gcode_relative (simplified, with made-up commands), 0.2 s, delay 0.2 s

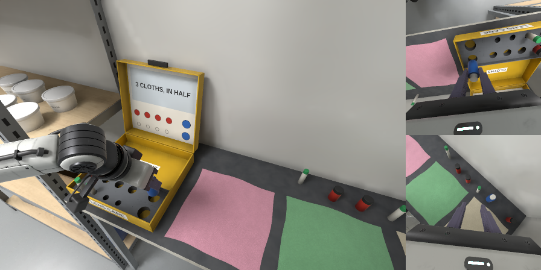R 344 -524 156, 40 12 -91, 28 -96 0, 44. L 462 163 101, 40 -14 -91, 34 94 0, 32. Base. Head 3 41. Camera 154 5 551, 75 4 -66, 5 -100 0

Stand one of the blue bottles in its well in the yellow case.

T2 G91 G1 X-0.3 Y-0.3 Z-3.0 A0.0 B0.0 C0.0 S28.3
